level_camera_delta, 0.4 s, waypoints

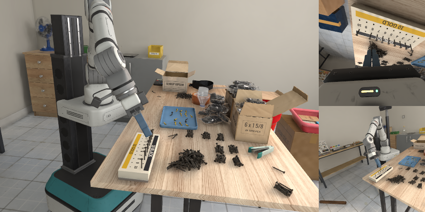R -25 299 622, 48 87 -10, -16 20 97, 2. Base. Camera 412, 1 33 94, 100 -4 0

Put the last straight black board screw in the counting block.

R482519465517522478498 B500500500
